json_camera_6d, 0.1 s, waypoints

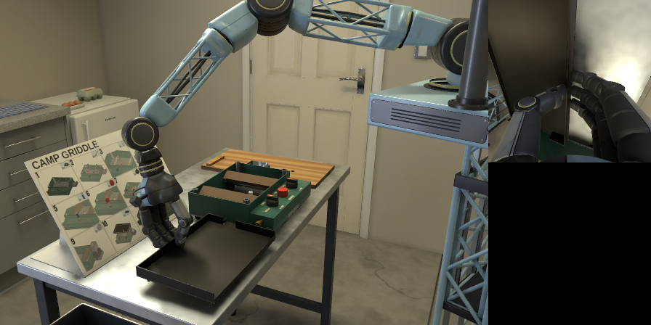R -174 192 1167, 28 94 19, -84 15 52, 0, tips 0 -13 175, 30 9 178, 0 9 178, -30 9 178. Base. Camera 611, -1 -94 -33
{"arm": {"position": [-0.174, 0.192, 1.167], "rotation": [-0.462, 0.301, -0.834, -0.842, 0.147, 0.519], "gripper": 0.000, "thumb": [0.000, -0.013, 0.175], "index": [0.030, 0.009, 0.178], "middle": [0.000, 0.009, 0.178], "ring": [-0.030, 0.009, 0.178]}, "base": [0.000, 0.000, 0.000]}

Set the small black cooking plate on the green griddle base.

{"arm": {"position": [-0.154, 0.144, 1.139], "rotation": [-0.461, 0.296, -0.837, -0.883, -0.063, 0.464], "gripper": 0.000, "thumb": [0.000, 0.018, 0.156], "index": [0.030, -0.011, 0.169], "middle": [0.000, -0.008, 0.169], "ring": [-0.030, -0.008, 0.169]}, "base": [0.000, 0.000, 0.000]}
